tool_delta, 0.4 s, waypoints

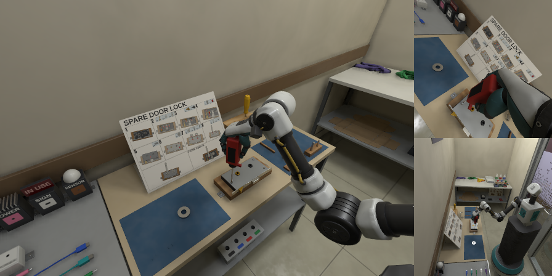R 79 456 508, -3 100 -1, -85 -2 53, 35, tips 14 22 124, 24 71 126, 8 73 125, -10 43 56, -22 42 50. Base. Camera 1452, -2 61 79, 100 3 0

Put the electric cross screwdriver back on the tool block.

R500500488500500501485t512545480i497474491m497475489r500500500l501499500 B500500500
